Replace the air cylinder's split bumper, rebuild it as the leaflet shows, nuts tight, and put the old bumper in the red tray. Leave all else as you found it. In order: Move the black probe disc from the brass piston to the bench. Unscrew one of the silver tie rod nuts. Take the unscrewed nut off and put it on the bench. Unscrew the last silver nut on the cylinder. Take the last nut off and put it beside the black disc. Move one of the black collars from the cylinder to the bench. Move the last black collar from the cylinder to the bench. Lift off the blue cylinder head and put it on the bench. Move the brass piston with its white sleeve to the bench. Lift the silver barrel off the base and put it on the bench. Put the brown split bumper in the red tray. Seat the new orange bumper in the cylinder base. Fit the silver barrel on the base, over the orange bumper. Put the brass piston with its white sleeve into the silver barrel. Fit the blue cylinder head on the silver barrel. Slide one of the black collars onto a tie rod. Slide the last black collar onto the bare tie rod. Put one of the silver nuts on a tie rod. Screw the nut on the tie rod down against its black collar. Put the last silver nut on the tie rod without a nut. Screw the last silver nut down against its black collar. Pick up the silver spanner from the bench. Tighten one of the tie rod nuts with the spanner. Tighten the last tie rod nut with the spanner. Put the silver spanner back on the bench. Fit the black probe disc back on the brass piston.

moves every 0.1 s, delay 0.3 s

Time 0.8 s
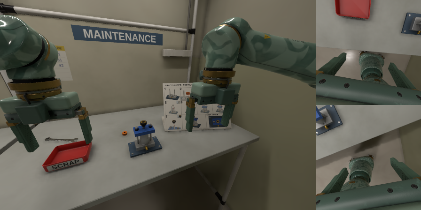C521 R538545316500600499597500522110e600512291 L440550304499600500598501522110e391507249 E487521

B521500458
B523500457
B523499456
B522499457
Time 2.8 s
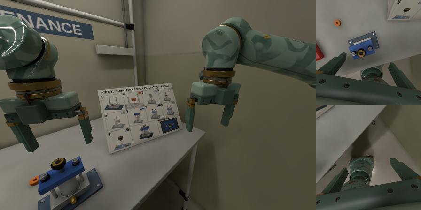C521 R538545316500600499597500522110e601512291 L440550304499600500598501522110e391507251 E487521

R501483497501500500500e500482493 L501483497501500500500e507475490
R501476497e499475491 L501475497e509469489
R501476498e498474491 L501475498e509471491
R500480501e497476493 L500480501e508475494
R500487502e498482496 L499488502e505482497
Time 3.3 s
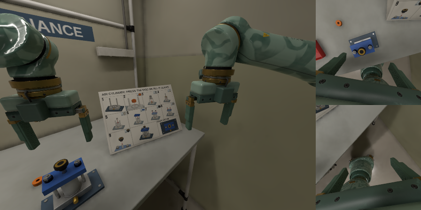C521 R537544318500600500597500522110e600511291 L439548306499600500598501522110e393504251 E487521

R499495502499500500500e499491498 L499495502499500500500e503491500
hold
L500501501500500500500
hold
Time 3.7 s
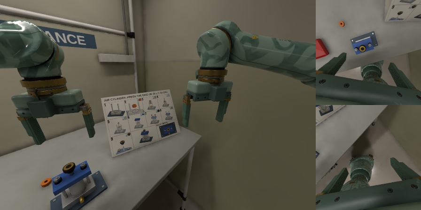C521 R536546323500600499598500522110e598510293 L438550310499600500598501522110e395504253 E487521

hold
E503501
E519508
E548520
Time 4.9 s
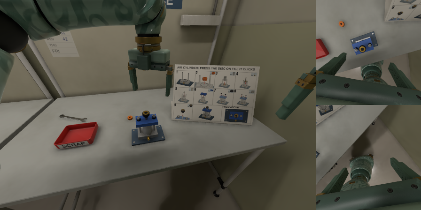C538 R590539276499600499588500452110e617503213 L508544331499600500588501452110e438497317 E528538

hold
hold
hold
hold
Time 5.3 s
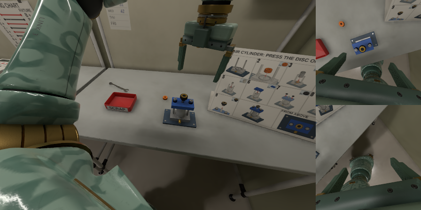C544 R599537255499600499575500433110e610502187 L532542327499600500575501433110e460495330 E541544

hold
L498504502500511500460
L496508504500523500460
L494512507500533500460
L494515509500539499476
L494516509500542499500
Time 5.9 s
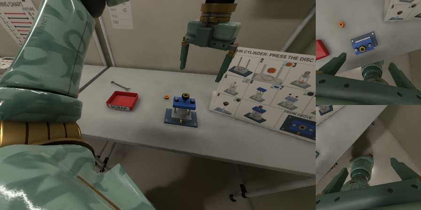C544 R599537255499600499574500433110e610502187 L532543328499600500566501425081e460498332 E542544

L494515508500541499500
L494513507501535500500
L496510505501528500500
L498505503500516500500
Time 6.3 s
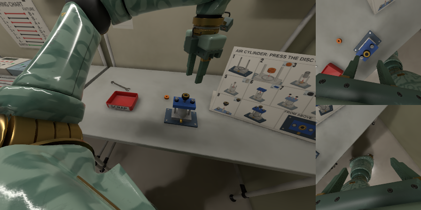C544 R599537255499600499574500433110e610501187 L530549331500600500515500401046e458508338 E542544

hold
L499500499
hold
L499501499
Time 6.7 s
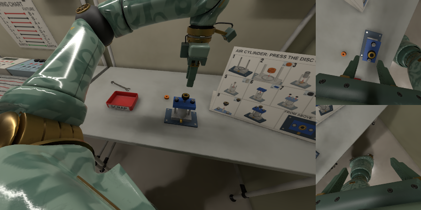C544 R599537255499600499574500433110e610502187 L528553333500600500481500402046e457513340 E542544

L499506498
L499514497
L498525495
L497533493500500501500
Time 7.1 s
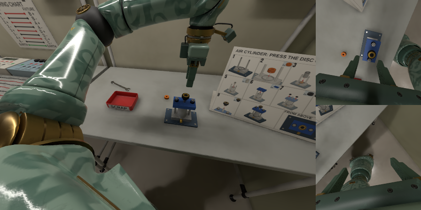C544 R599537255499600499574500433110e610502187 L528553333500600500482500402046e457513340 E542544

L497529493
L498519495
L499508498501500500500
L500502499
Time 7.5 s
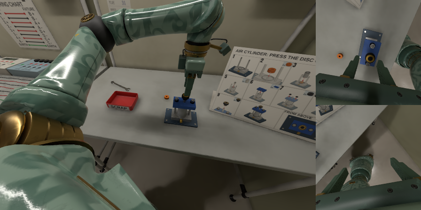C544 R599537255499600499574500433110e610501187 L527565331499600500481500402046e456520342 E542544

L500500499
hold
L499499500500500500460
L499499500500500500460
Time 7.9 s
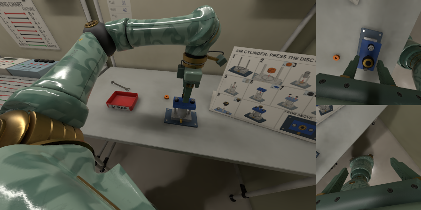C544 R599537255499600499574500433110e610501187 L527568330499600501481501402046e456521343 E542544

L500499500500500500460
hold
hold
L499500499500500500460
L499500499500500500490
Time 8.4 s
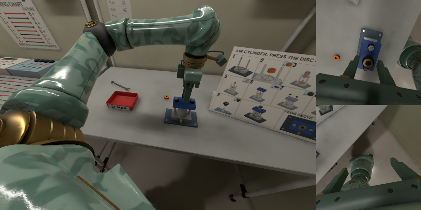C544 R599537255499600499574500433110e610501187 L527568330499600501481500402043e456521343 E542544

L500500499500500500490
L500500500500500500490
hold
hold
hold
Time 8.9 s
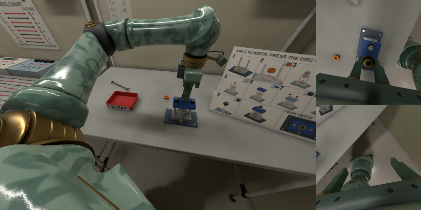C544 R599537255499600499574500433110e610501187 L527568330499600501481501402028e457521343 E542544

hold
L499495499
L499490499
L500486499
L500485499
L498486496500504500500
L495490491500511500500
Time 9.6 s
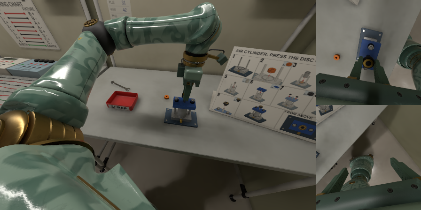C544 R599537254499600499574500433110e610501187 L527566330499600501481501402028e456519342 E542544

L490496481499524500500
L486502473499535501500
L485512472500536501500
L487523474500532500500
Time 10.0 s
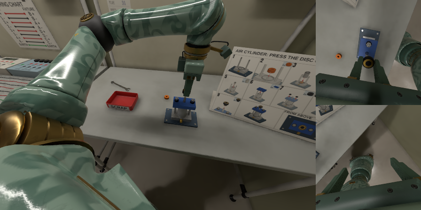C544 R599537255499600499574500433110e610502187 L526561328499600501470501405028e455517342 E542544

L489537478499528500500
L490547481499525501500e501540507
L490552481500524500500
L490551482500524500500
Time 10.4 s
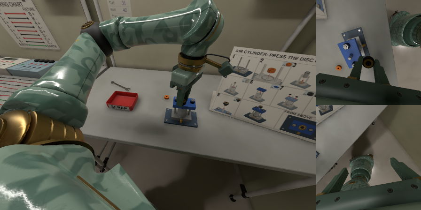C544 R599537255499600499574500433110e610502187 L521566318499600501431500427028e454522343 E542544

L492538486500518500500
L495524491500511500500
L498511495500505500500
L499503498
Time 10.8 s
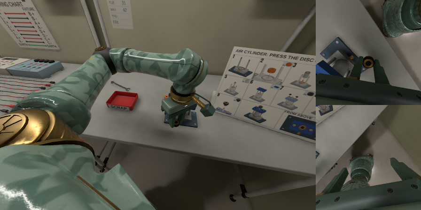C544 R599537255499600499574500433110e610502187 L516590309498600500408499460028e454542345 E542544

hold
hold
hold
L500504500
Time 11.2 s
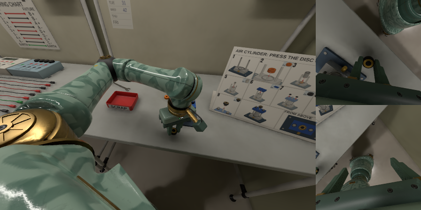C544 R599537255499600499574500433110e610502187 L515594307499600500406499467028e454545345 E542544

L500509500
L499511499
L499509499
L500505500
hold
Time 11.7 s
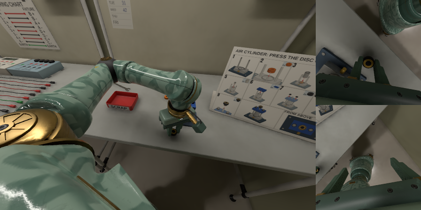C544 R599537255499600499574500433110e610502187 L515597307498600500406499466028e454547345 E542544

hold
hold
L500500500
hold
hold
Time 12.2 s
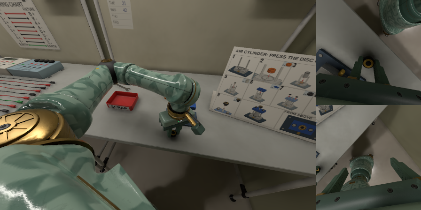C544 R599537255499600499574500433110e610502187 L515598307499600500406499466028e454548345 E542544

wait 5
L500500500500500500512
hold
hold
L499499499
hold
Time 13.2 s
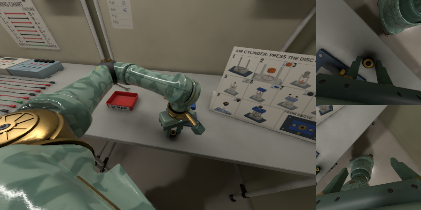C544 R599537255499600499574500433110e610502187 L515598307499600500406499466040e454548345 E542544

hold
L500498500
L500492501500502500500
L501483503500506500500
L501470509500517499500
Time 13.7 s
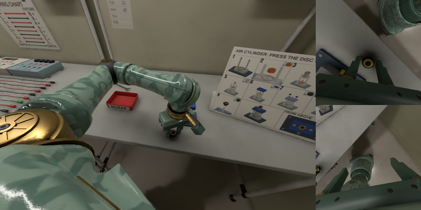C544 R599537255499600499574500433110e610502187 L515598307499600500406499466040e454548345 E542544

L502458515500528500500
L503450519499535500500
L503449520499539500500
L503456521500540500500
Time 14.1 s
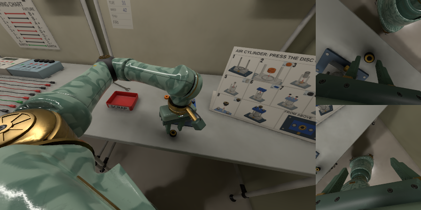C544 R599537255499600499574500433110e610502187 L516589310499600500401499484040e453541345 E542544

L503465522500541500500e499484499
L504478524500544500500e498488499
L504491525500546500500e496491499
L503503525500546500500e497502500
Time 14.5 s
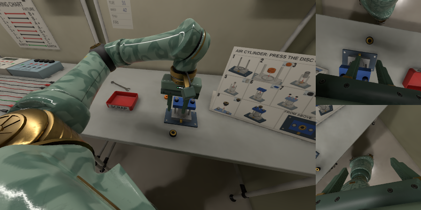C544 R599537255499600499574500433110e610502187 L517569319499600500408499539040e453533345 E542544

L503511522500540500500e498510501
L502516513500526500500e500512501
L501516505501511499500
L499509501501503499500
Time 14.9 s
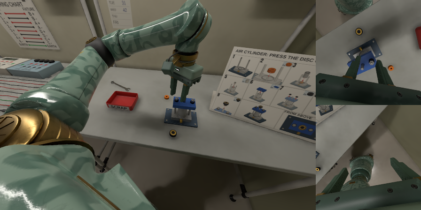C544 R599537255499600499574500433110e610502187 L519567329498600500452500588040e452533345 E542544

L499502500
hold
hold
hold
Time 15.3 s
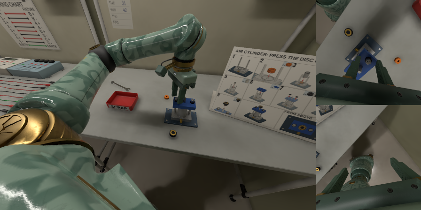C544 R599537255499600499574500433110e610502187 L519572332499600500467500594040e451536345 E542544

hold
hold
L499499499
hold
hold
L500499500500500500460
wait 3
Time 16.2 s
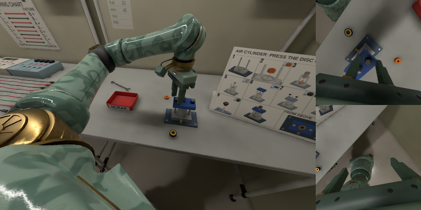C544 R599537255499600499574500433110e610502187 L519572332499600500467500594040e451536345 E542544

hold
L499500500500486500500
L500500500500464500500
L500500500501449500500
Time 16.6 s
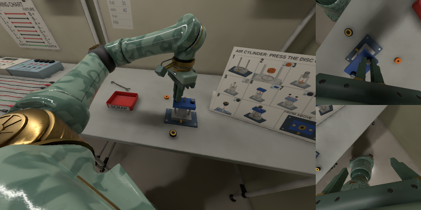C544 R599537255499600499574500433110e610502187 L519572332499600500467500594012e451536345 E542544

L500500500501445500500
L500500500500444501500
L500499500500445501500
L500499500501445501500
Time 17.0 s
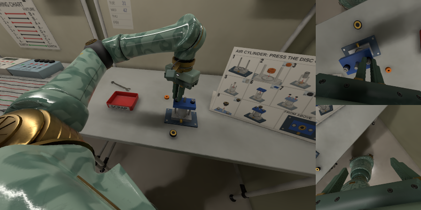C544 R599537255499600499574500433110e610502187 L520572332499600500417499555012e450531345 E542544

L500499500501445500500
L500499500501445500500
L500499500500445500500
L500499500500445500500
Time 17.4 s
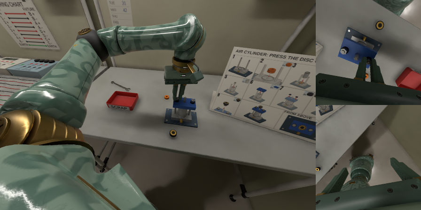C544 R599537255499600499574500433110e610502187 L520572332499600500403499477012e448524343 E542544

L500499500500445500500
L500499499500444500500
L500499499500444501500
L500499499500445501500
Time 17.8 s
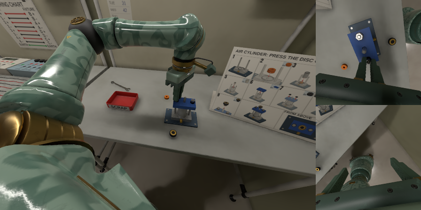C544 R599537255499600499574500433110e610502187 L520572332500600500450500413012e448517342 E542544

L500499499500445500500
L500499499500445500500
L500499499500445500500
L500499499500445500500
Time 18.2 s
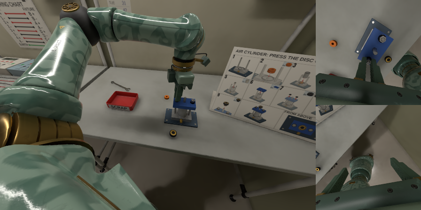C544 R599537255499600499574500433110e610502187 L520572332499600500530501404012e448510339 E542544

L500499499500445500500e502488494
L500499499500445500500e503497498
L500499499500445500500e500500500
L500499499500459500500e500502501
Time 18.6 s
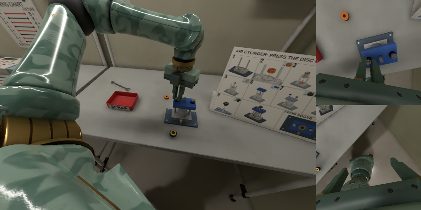C544 R599537255499600499574500433110e610502187 L519572332499600500590501456012e448504336 E542544

L500499499500481500500
hold
hold
L501499499500500500510
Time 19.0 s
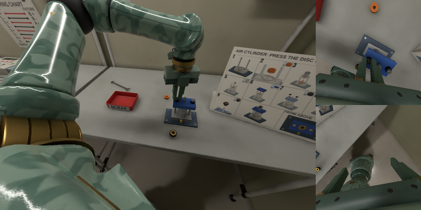C544 R599537255499600499574500433110e610502187 L519571332499600500599501512012e448504336 E542544

L501499499500500500508
R500500499
hold
L499500499500506500500
